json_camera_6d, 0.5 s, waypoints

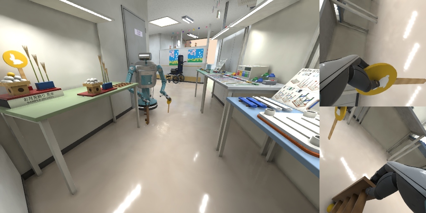R -201 -1 1926, 2 95 32, 95 8 -31, 7, tips 14 33 124, 20 54 126, 4 55 125. L 180 -113 2194, 36 69 63, -72 -23 65, 4, tips 15 -35 124, 21 -53 126, 4 -55 126. Base. Camera 1036, -1 -93 -37
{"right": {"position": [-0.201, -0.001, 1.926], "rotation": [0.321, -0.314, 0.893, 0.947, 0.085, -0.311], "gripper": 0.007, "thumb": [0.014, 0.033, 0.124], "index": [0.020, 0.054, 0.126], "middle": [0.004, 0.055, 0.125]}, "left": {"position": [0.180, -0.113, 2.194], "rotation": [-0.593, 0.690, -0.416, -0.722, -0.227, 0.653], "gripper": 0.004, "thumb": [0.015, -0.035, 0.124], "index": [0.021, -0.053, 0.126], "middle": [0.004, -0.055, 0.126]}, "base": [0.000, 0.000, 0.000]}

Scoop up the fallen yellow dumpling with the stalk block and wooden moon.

{"right": {"position": [-0.227, -0.005, 1.932], "rotation": [0.322, -0.313, 0.894, 0.947, 0.087, -0.310], "gripper": 0.000, "thumb": [0.017, 0.052, 0.118], "index": [0.020, 0.042, 0.121], "middle": [0.004, 0.050, 0.123]}, "left": {"position": [0.180, -0.113, 2.194], "rotation": [-0.593, 0.690, -0.416, -0.722, -0.227, 0.653], "gripper": 0.000, "thumb": [0.015, -0.050, 0.119], "index": [0.020, -0.043, 0.122], "middle": [0.004, -0.049, 0.123]}, "base": [0.000, 0.000, 0.000]}
